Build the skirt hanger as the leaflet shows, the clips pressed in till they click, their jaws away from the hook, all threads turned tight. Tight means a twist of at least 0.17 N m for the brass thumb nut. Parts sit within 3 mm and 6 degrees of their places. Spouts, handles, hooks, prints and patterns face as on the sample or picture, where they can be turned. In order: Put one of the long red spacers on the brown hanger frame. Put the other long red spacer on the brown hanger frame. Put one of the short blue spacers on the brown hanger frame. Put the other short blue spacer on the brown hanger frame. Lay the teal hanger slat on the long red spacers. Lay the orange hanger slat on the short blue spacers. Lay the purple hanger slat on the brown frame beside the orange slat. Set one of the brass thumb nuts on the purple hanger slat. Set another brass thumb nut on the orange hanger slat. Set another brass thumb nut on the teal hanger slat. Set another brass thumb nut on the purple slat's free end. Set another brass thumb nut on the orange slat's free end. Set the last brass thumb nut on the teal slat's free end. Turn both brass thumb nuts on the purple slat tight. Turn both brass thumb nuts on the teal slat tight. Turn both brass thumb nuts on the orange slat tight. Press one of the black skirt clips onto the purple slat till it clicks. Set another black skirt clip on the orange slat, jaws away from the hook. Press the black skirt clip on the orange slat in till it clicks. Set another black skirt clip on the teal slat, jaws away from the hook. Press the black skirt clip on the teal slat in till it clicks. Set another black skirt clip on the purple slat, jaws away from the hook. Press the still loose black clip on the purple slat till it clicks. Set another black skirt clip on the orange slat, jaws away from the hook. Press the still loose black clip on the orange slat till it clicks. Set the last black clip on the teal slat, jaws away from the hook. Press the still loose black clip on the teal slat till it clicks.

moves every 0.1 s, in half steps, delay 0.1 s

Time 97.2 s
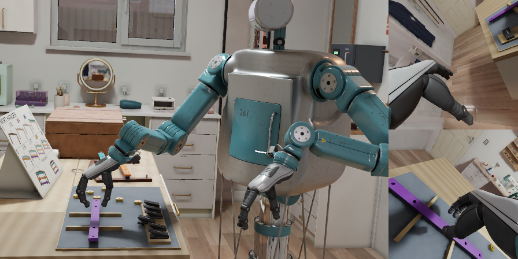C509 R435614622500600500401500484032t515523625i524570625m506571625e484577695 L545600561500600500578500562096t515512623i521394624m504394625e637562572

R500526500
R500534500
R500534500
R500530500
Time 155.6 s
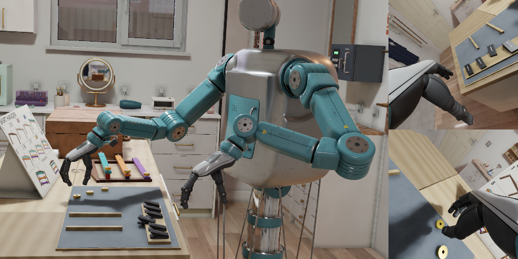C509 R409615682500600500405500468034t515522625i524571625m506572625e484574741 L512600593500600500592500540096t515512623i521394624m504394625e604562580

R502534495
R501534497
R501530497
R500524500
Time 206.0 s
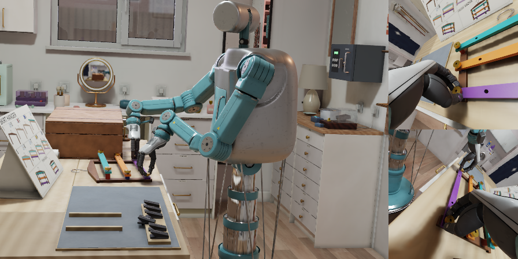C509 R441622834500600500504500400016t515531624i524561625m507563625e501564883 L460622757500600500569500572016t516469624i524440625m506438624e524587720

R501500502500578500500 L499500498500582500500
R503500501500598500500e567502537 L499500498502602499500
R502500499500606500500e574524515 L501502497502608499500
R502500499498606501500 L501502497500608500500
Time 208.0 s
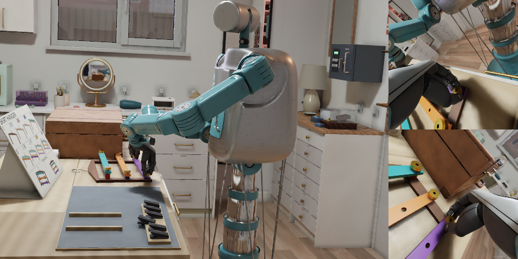C509 R441622834500600500452500588016t515531624i524561625m507563625e519592840 L461621756500600501464501407015t516469624i525440625m506438625e498558688

R498498501500482500500t500504499i500499500m500498499 L500502500498484501500t500496499i499502499m500502499
R501498502500464500500t500499500i500501500m500501500e514500544 L499502498500464500500t500501500i500499500m500499500
R501498502500446500500t500499500i500501500m500502500 L499502498500444500500t501501500i500499500m500499500
R500498500500428500500t499499500i500502500m500502500 L499502498500426500500t501502500i500498500m500499500
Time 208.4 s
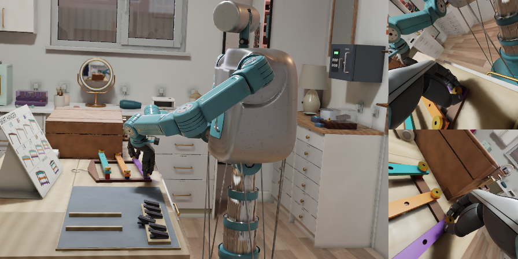C509 R441622834500600500438500578019t516529625i524562625m506563625e520592844 L460621756500600501481501402018t515471624i525439626m507436625e500559685

R502498499500414500500t499499500i500503500m500503500 L499500498500412500500t501503500i500498500m500499500
R502500499500408500500t499495499i500506500m500506500 L500500500500406500500t500506500i500492500m500495500e546524468
R502500499500406500500t499494499i500507500m500506500 L499498503500406500500i500489499m499493499
R502500499499404498500 L499498503501404502500i499491499
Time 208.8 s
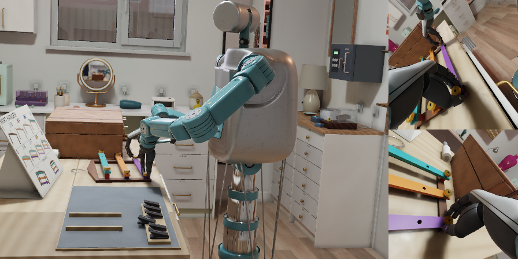C509 R441622834500600501405500530027t515525624i524566625m506568625e526589861 L461622756501600500541499409027t516475624i525433626m507432626e508562676

R501498497497398499500t500498500i500503500e486428612 L498498501501398502500i499497500m500498500
R504500499497394499500 L498498501501392502500
R504500499497394499500i500501500 L496498501501390502500
R500500500497396499500 L499498503499392503500i500501500
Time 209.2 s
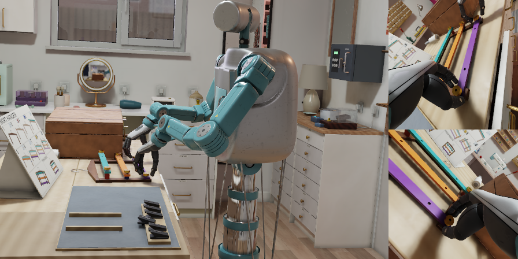C509 R442622834500600501409501460034t515522624i524571625m506571625e524575883 L461621756501600501591500459034t516477624i524428625m506428625e518573680

R498500501498398501500e445444529 L498500501498394501500
R499500503498398501500 L500500500498394501500
R500500500497396499500 L501502502498394501500
R499500498497404499500 L503502501498402501500e495514607
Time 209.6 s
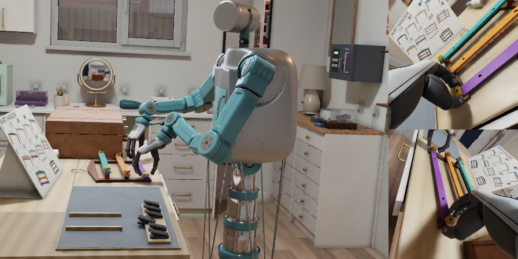C509 R441622834500600502459501409034t515522624i524571625m506571625e512564890 L460621756500600501594500533034t516477624i524428625m507428625e522584700

R499500498498422501500 L503502501499420498500
R501500497498446501500 L501500502499446498500
R501498497500472500500 L501500502497474499500
R500500500 L501500502498492501500
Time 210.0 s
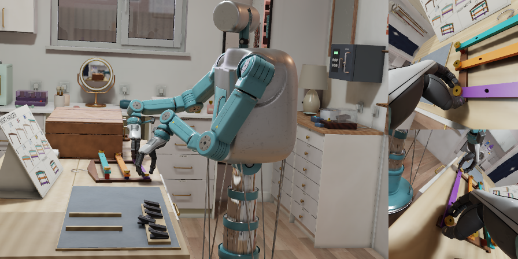C509 R441622834500600500507500400034t515522624i524571625m506571625e502564884 L460622756500600501567499574034t516477624i524429625m507428625e522586717

hold
hold
Rt500501500i500499500m500498500 Lt500499500i500501500m500502500
Rt500507500i500494500m500493500 Lt500493500i500507500m500508500
Rt500509500i500492500m500492500 Lt500492500i500509500m500508500
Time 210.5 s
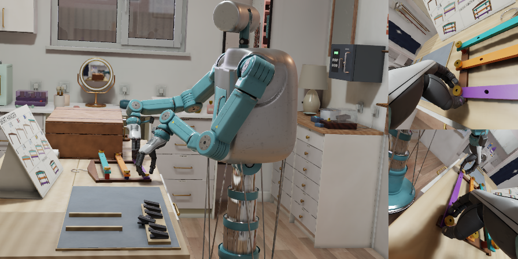C509 R441622834500600500509500400034t515522624i524571625m506571625e501564883 L460622756500600500566500575033t516477624i524429625m507429625e522586719

Rt500504500i500498500m500498500 Lt500495499i500502499m500502499
Rt501510498i499496499m500496498 Lt499500500i500501500m500501500
Rt502516495i499494498m500494497 Lt499497500
Rt502517495i499493498m500493497 Lt500498500i500499500m500499500
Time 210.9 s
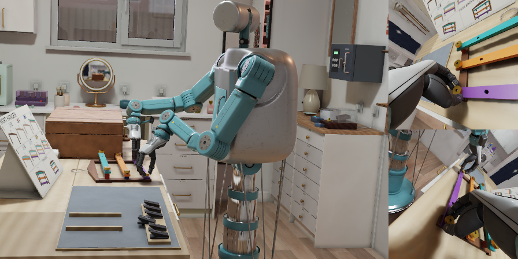C509 R441622834500600500509500400020t515530624i523564625m506564624e501564883 L460622756500600500566500575022t515471624i524434625m507434625e522586719

Rt501516495i499494498m499493497 Lt500496500m500499500
Rm499493498 Li500502499m500503499
Ri499494499 Lt501494498i499505499m500506498
R499498498500502500500m500493498
R499500498500516500500 L500502500500516500500t501493497i499505499m499506498
R500500500500536500500 L500500500500538500500t501491497i499505499
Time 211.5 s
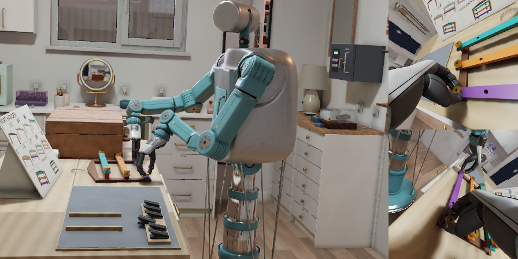C509 R441622834500600500508500400017t516531624i523563625m506563624e501564883 L460622756500600500566500575018t515468624i524435625m507435625e522586719

R500500500500566500500 L502500499500568500500t501490497i500505499m500506498
R500500500500592500500t501515496m500492498 L500502500500594500500e500490397
R502500499500604500500t501512497i500496499m500494498e571514525 L500502500499606498500t500489497i499506499
R502500499498606501500t501514496i500495498m500492497e575544495 L500502500499608498500t500487497m500506498
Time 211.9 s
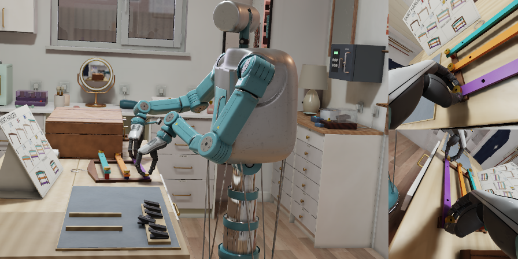C509 R441622834500600501474501403017t515531624i523562625m506563625e509563889 L460622756500600500588500548017t516468623i524436625m506436625e522586705

R500502500500606500500t502516495i499494498m500490496e572564469 L500502500501610497500t500485495i499507498m500507497
R500502500500608500500 L502502499502612499500
R498500501500612500500t503516495m499490496 L502504499501612497500
R499500503500612500500 L503504501501612497500
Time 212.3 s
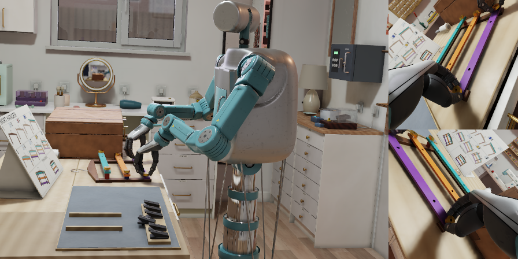C509 R441622834500600500411500455016t514531624i523562624m507564625e523574884 L461622756500600499593500462016t516468623i524437625m506437624e519576684

R499500503502608499500t504516495 L502504499501608497500
R499500503502600499500 L499504498501600497500
R499500503502596499500 L499504498499596498500e443446513
R501500502502594499500t502515496m500492497 L499504498499594498500
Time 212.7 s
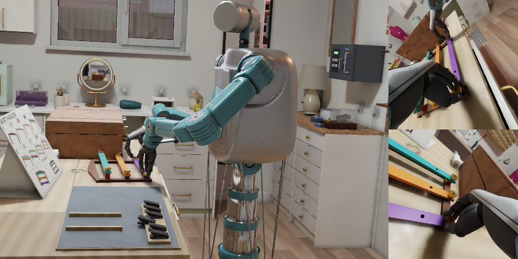C509 R441622834500600499402500521016t515531624i523562625m506563625e527588863 L461622756500600500548500412016t516467623i524437625m506436624e509562676

R500500500502590499500t500511497i500497499m500494498e459514415 L500504500499592498500
R500500500502576499500e457504441 L501502502501580497500
R500500500502558499500 L503502501501562497500
R500500500502534499500 L503502501499536498500
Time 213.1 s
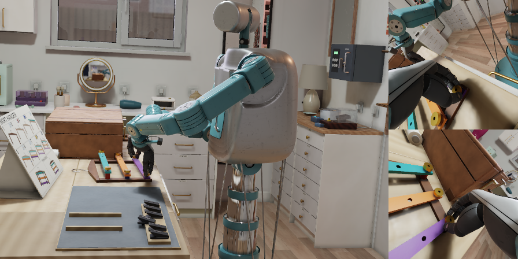C509 R441622834500600500435500576017t516531624i524562625m506563625e521592845 L460622756499600500486500401016t516467623i524436625m506436624e500557683

hold
L503502501498504501500
hold
hold
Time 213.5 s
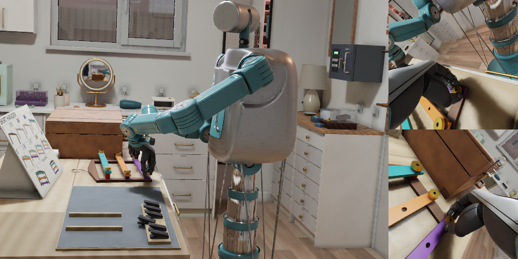C509 R441622834500600501452499588017t515531624i524562625m506563625e518592841 L460622756500600501464501407016t516467623i524437625m506436624e498557687

R500500500498494501500t500506499i500498500m500496499 L503502501499494498500t500492498i499504499m500504499
R500500500498484501500t500501500i500499500m500499500 L503502501500484500500t500499500i500501500m500501500
R500500500500464500500t500499500i500501500m500501500 L502502499500464500500t500501500i500499500m500499500
R500500500500444500500t500499500i500502500m500502500 L502502499500444500500t500501500i500498500m500498500
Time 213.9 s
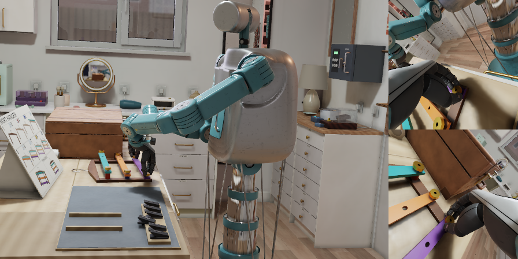C509 R441622834500600500449500586018t515530624i524562625m507563625e519592843 L460622756500600500467500406016t515468623i524437625m506436624e498557686

R501500502500426500500t500499500i500503500m500503500e529488583 L500502500500426500500t501501500i500497500m500498500
R503498501500414500500t500498500i500503500m500503500 L501500502500414500500t501502500i500497500m500497500e548526458
R503498501500408500500t500494500i500506500m500506500 L501498502500408500500t501506500i500495500m500495500
R500498500500406500500 L500498500500406500500t500506500m500495500e552544485
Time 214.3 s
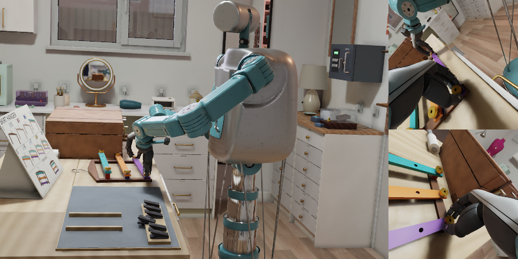C509 R441622834500600500418500557022t516528625i524565625m506566625e525590858 L461622756500600500508500400021t515470624i524434625m506433625e505559678

R500498500500404500500 L496496501501402502500t500505500m500497500
R500500500497398499500i500502501 L496498501501396502500i499498500
R501502502497394499500 L497496503501392502500t500502501
R499500503497394499500i500501500 L498498501499390503500m500500501
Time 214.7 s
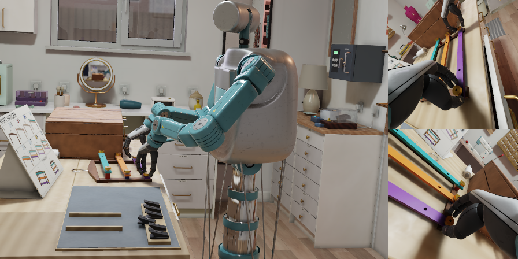C509 R441622834500600501400500492033t516523625i524570625m507571626e525579879 L461622756501600500569499428032t515476624i524430625m506429625e516570678

R499498503497396499500 L498500501499392503500
R497498503498400501500 L498500501498396501500
R497500503498400501500 L500502500498398501500e506536600
R496500501499398498500 L500502500498398501500
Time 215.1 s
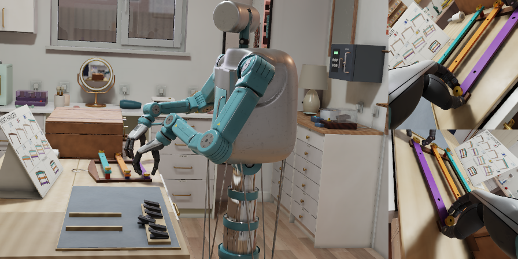C509 R442622834500600501439501421034t516522625i524571625m507571626e514563891 L460621757500600501600500505034t515478625i524429625m507429626e522583695

R497500499497400499500 L500502500498400501500
R499498496498416501500 L501502502499418498500
R499500498498442501500 L503502503497442499500
R500500500500470500500 L503502501497470499500
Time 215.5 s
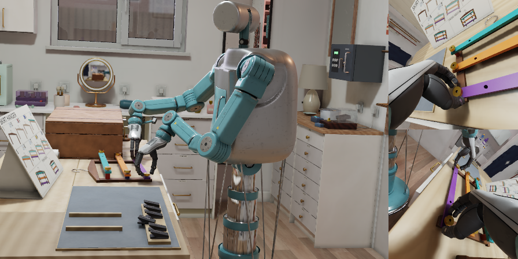C509 R441622834500600500496500400034t516522625i524571625m507571626e502563885 L460622757499600501579500562034t515478625i524429625m507429626e522587715

hold
hold
Rt499502500m500498500 Lt500498500m500502500
R500500500t499508500i500494500m500493500 Lt500494500i500505501m500507500
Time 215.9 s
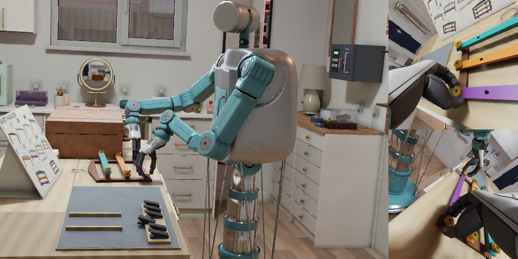C509 R441622834500600500516500401034t516522625i524571625m507571626e499563882 L460622757500600500565500576034t515478625i524429625m507429626e522586720

Rt500511500i500489500m500492500 Li500511501m500506500
Rt500505499i499498500m500498499 Lt500494499m500506499
Rt501510497i499496499m500496498 Lt500495500m500506500
Rt502515495i499495498m499494497 Lt500496500i500503499
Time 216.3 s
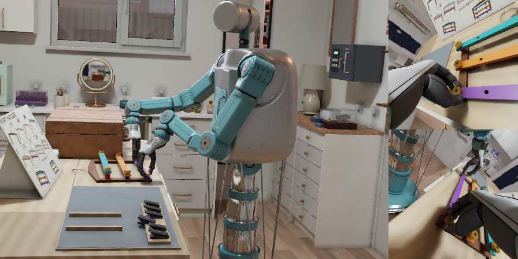C509 R441622834500600500515500401020t515529625i524564625m506564625e499563882 L460622757500600500566500575021t515472625i524437626m506435626e522586720

Rt502517495i499493498m499493498 Lt500497499i500505498m500501499
Ri499493498m500493498 Lt500491497i499507498m500503498
Rt501516495 Lt501485495i499509497m499506496
R501500497500514500500t501516495i499493498 L501500502500514500500
R501500497500536500500 L500500500500536500500t501485495i498510497m500508497e500498460
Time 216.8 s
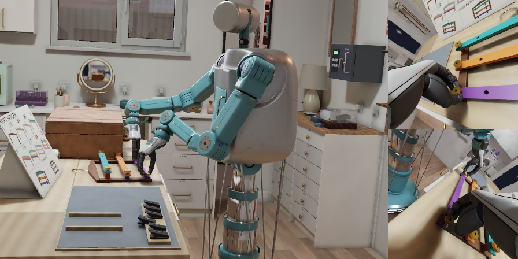C509 R441622835500600500515500401016t515532624i524564625m506562624e499563882 L460622757500600500566500575017t516470624i524439626m506437625e522586719

R500500500500566500500 L500498500500566500500
R500500500500592500500 L499500498502592499500t501484495i498510497
R500500500501602502500e566498539 L502500499502602499500e499482389
R502500499500598500500 L501500497500600500500t502483495m499508497
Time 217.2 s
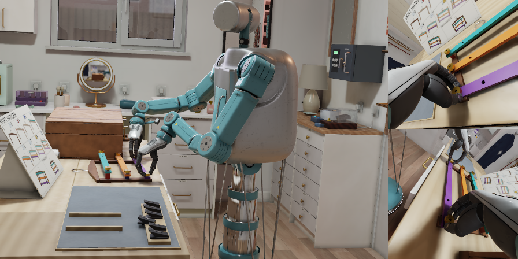C509 R441622835500600501473501404016t514532624i524564625m507562624e508562889 L460622757500600500591500541016t515470624i524440626m507438625e523586706

R501500497500596500500e553524504 L499500498499596498500
R499500498500598500500 L499502498499598498500
R499500498498604501500t504516494 L499502498502602499500
R497500499498610501500e543588422 L501502497501608497500
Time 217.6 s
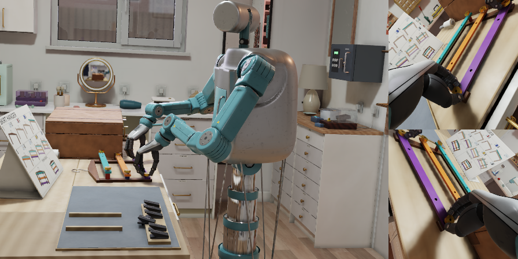C509 R442622834500600501423501437016t514532624i524563625m507562624e519567890 L461622757500600499598500480015t516470624i524440625m506438625e520579686

R497500499500612500500 L501502497501610497500
R497500499500606500500 L499502496501604497500
R498500501502600499500 L499502496501598497500e441434497
R498500501502596499500 L499502496499594498500
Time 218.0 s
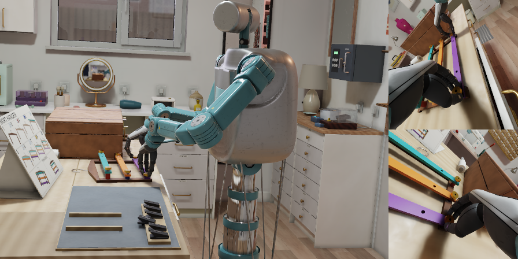C509 R441622834500600499401500517016t515532623i524564625m507562624e526584872 L461622757500600500550500413015t516470624i524440625m506438625e511564676

R498500501502596499500 L497502497499594498500
R500500500502588499500 L497502497499588498500
R500498500502572499500 L497500499502572499500
R498498501502550499500 L499500498500552500500
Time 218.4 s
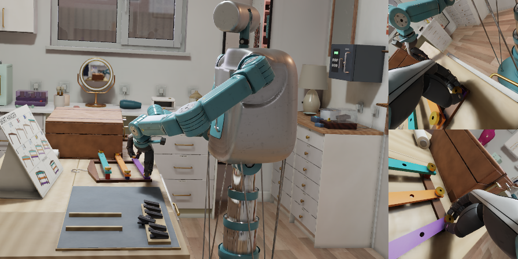C509 R441623834499600499433500574016t516532623i524564625m507562624e521591850 L461622756500600500487500401015t516470624i524440626m506438625e501558682

R498498501502526499500 L500500500499526498500
hold
R500498500500500500500
hold
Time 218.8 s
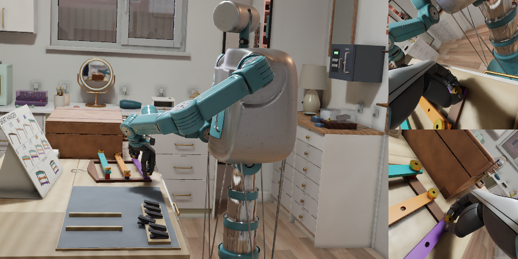C509 R441622834500600500452500588016t516532623i524564625m507562624e518592842 L460622757500600501464501407015t516470624i524440626m506438625e498557688

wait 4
Lt500483495i498510497
hold
hold
R501496502500494500500t501510498i499495499m500496499e499498513 L499502498501494502500t500489497i499506498m500504498
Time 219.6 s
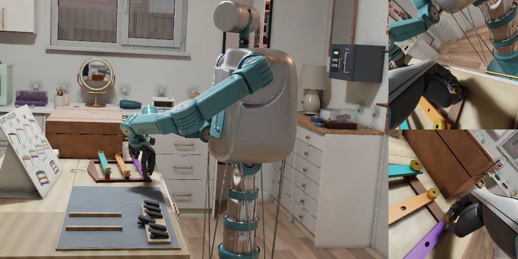C509 R441622834500600500452500588016t516532623i524564625m507562624e518592843 L460622757501600500464501407015t516470624i524440626m506438625e498557688

R500496500500484500500t500502500i500499500m500499500 L499502498501486502500t500498500i500501500m500501500
R500498500500464500500t500499500i500501500m500501500 L499500498498466501500t501501500i500499500m500499500e513496472
R500498500500444500500i500502500m500502500 L499500498498444501500t501501500i500498500m500499500
R500498500500424500500t499499499m500503499 L500500500500424500500t501502500i500498500m500499500
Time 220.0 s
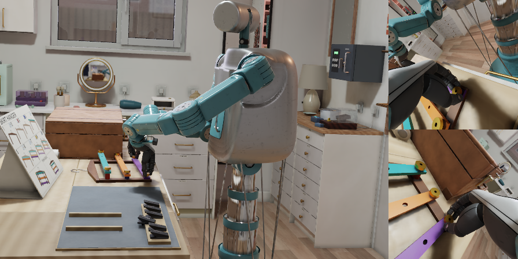C509 R441622834500600500441499581018t516530624i524565625m507562625e519591847 L460622756500600500476500403018t515471624i525440626m506437625e499557685

R500498500499412498500t500498500i500502500m500503500 L501500502500410500500t500503500i500497500m500498500e553532459
R500498500499406498500t499494500i500505500m500507500 L500500500500406500500t500507500i499489500m500494500
R500498500498406501500i500504500e511450609 L500498500501404502500i499490499m500493499
R500500500498402501500i500503500 L499498503501402502500t500503500m500495500e552556506
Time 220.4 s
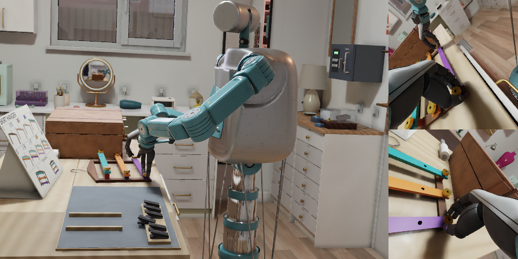C509 R441622834500600501406500534025t516527624i524568625m507567624e524587865 L461622756501600499534499406025t515474624i524435626m506433625e508562677

R502502499499398498500 L499498503501396502500i500498500
R500502500499394498500 L496498501501392502500
R498500501497392499500 L496498500501392502500i500501500
R499500503497396499500 L498500501501394502500
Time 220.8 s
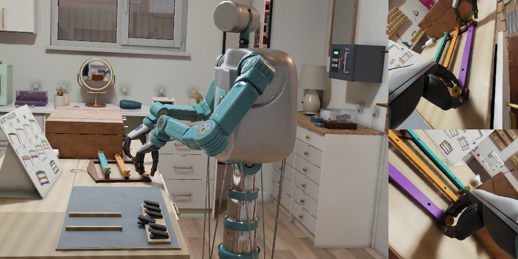C509 R441622834500600501404500472032t515523624i524571625m507571625e521572886 L461621757501600500583500444035t515478624i524428625m506428625e518574681

R497500503497400499500t500499501m500500501 L500502500498396501500e514546595
R497500503497400499500 L500502500498398501500
R496500500497398499500 L498502501497396499500
R497500497498402501500 L501502502497402499500
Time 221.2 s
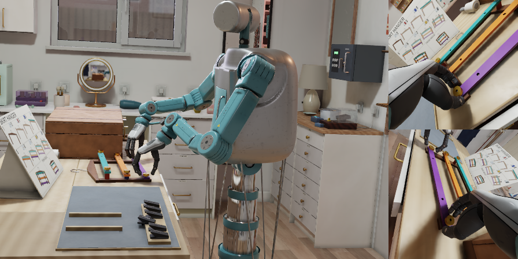C509 R441622834500600501456501410033t515522624i524571625m507571625e510561891 L460622756500600501597500524034t515478624i524429625m506428625e522584700

R499500498498420501500 L503502503497420499500e493502588
R499500498500444500500 L503502503497446499500
R499500498500472500500 L503500501497472499500
L500500500500492500500
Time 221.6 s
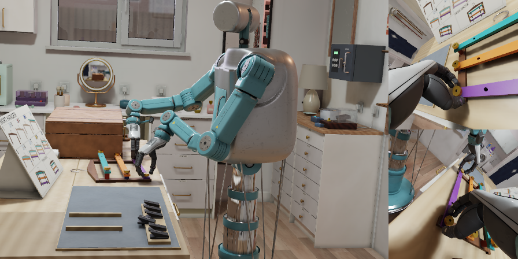C509 R441622834500600500508500400034t515522625i524571625m507571626e499562883 L460622757500600501571500570034t515478624i524429625m506428625e522586718

hold
hold
hold
hold
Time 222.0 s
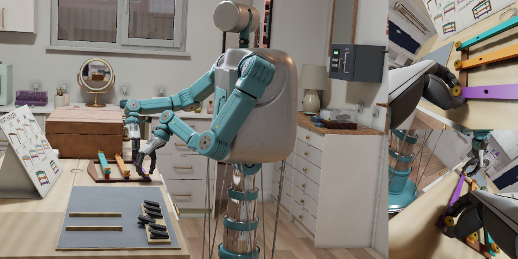C509 R441622834500600500515500401033t515522625i524571625m507571626e498562882 L460622757500600501566500575034t515478624i524429625m506428625e522586719

hold
R501502502
hold
R500502500
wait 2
Rt500503500i500499501m500498500 Lt500498500i500501500m500502500
Rt500506500i500493501m500494500 Lt500493500i500507500m500508500
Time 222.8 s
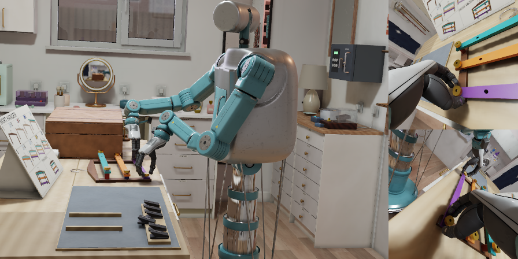C509 R441622834500600500515500401033t515522625i524571625m507571626e498562882 L460622757500600500566500575034t515477624i524429625m506428625e522586719

Rt500506500i500490500 Lt500494500i500506500m500506500
Rt500506500i500492500m500494500 Lt500494499i500503500m500503499
Rt500505500i500495500m500494500 Lt499498500i500502500m500503500
Rt500503499i499498499m500499499 Lt499497500i500505500m500505500
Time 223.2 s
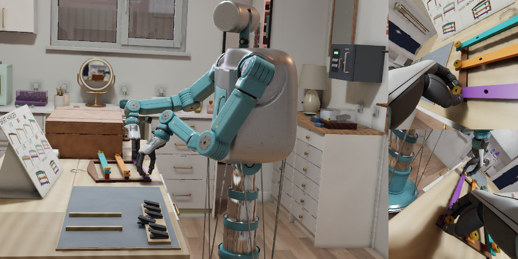C509 R441622834500600500515500401020t515528625i524562626m507564626e498562882 L460622757500600500566500575021t516471624i524434625m506434625e522586719

Rt501508497i499496498m500498498
Rt501512496i499494497m499496497 Lt500498500i500501500m500501500
Rt501513496 Lt501493498i499503499m500503498
Ri499493498m500495498 Lt502486496i499506498m500506497
Rt501513497 Lt502482494i499509497m500509496
R500498500500516500500 L501500502500516500500t502484495
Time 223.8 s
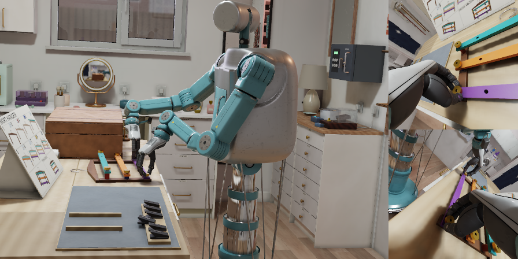C509 R441623834500600500515500401017t515530624i524561625m506563624e498562882 L460622757500600500566500575017t515469624i524437626m507437625e522586719

R500498500500538500500 L500500500500538500500t502483494i498510497m499510496
R502500499502566499500t501514496i499493498m499494499 L500500500500566500500t501484495
R503500501502590499500t502515495i499492498m499493498 L500500500500590500500e501492401
R503500501500600500500t503517495e566498539 L502500499500600500500m500509497
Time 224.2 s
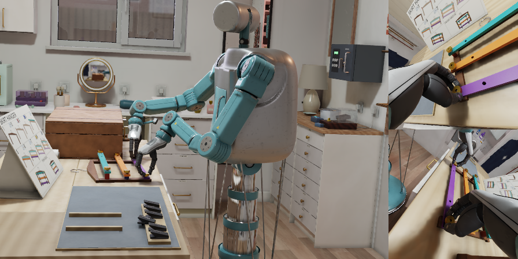C509 R441623834500600501481501402016t514530624i524560625m507563625e503562886 L460622757500600500587500549015t516468624i524438625m506438625e523586711

R503500501498598501500t503518494i498491497m500491496 L501502497500598500500
R502500499498596501500 L499502498500596500500
R502500499500598500500e551544483 L502502499499598498500
R500500500500602500500t504517495m499491497 L502502499501602497500
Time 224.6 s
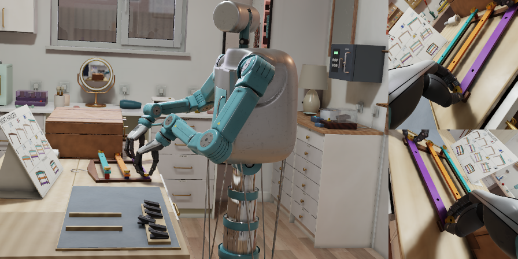C509 R441623834501600500428501430015t514531624i524560625m507563625e515563892 L460622757499600500599501489015t516468624i524438625m506438625e522581690

R498500501501608502500 L502504499501608497500
R498498501501612502500 L501504497501610497500
R499498503502608499500 L501504497499604498500
R501500502502600499500 L501504497499596498500
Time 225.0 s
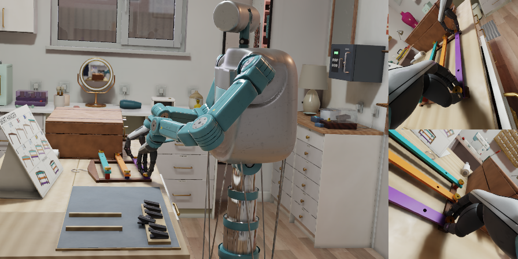C509 R441623834500600499400500498015t514530624i524560625m506563625e524579879 L461622757500600500564500423015t516468624i524438625m506438625e514568677

R501500502502596499500 L501504497499594498500e443452519
R500498500502596499500 L501504497501594497500
R500498500502588499500 L500502500501588497500
R500498500502572499500 L502502499499574498500
